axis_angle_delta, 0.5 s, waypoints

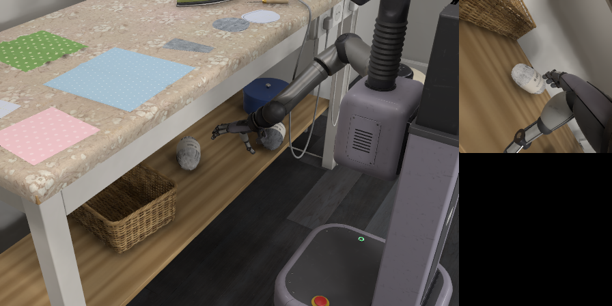R 527 -131 113, 21 -1 -98, 95 22 21, 81, tips 13 -30 90, 18 108 91, 3 109 92, -11 109 90. Camera -253 1091 1060, 45 -70 -56, -84 -54 0

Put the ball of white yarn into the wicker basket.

position: 9.6 2.1 1.4; rotation: 0.19 -0.96 -0.21 12.0; thumb: 0.0 0.0 0.0; index: 0.0 0.0 0.0; middle: 0.0 0.0 0.0; ring: 0.0 0.0 0.0
